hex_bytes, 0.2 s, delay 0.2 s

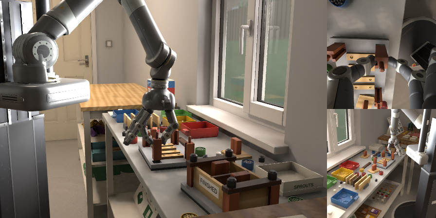R -22 309 1100, -5 100 -1, -97 -5 -25, 20, tips 0 -22 175, 30 108 170, 0 20 177, -30 98 175. Base. Camera 1176, 0 18 98, 100 0 0

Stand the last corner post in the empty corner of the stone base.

803805803800800800F76800800800800800800800800800800800800800800800
